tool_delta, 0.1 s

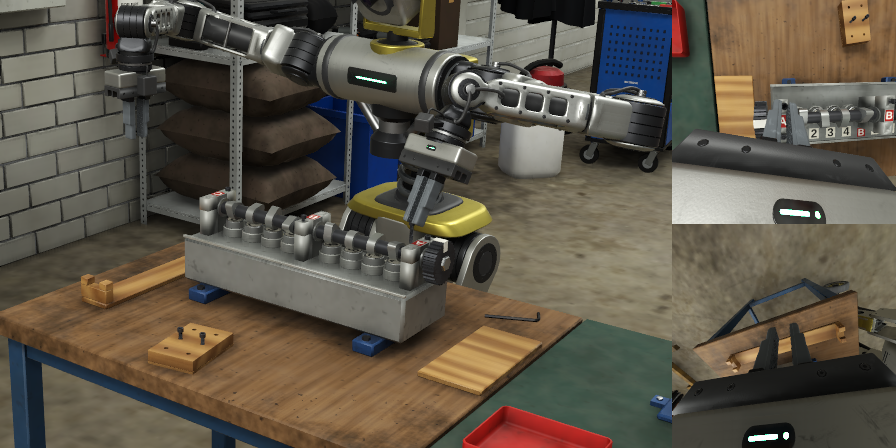R -365 511 2067, 0 100 0, 66 0 75, 18. L 143 521 1624, -33 90 -29, -67 0 74, 8. Base. Camera 738, 1 31 95, 100 -4 0

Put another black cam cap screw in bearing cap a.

R500500500500500500500 L496500507500500500492 B500500500
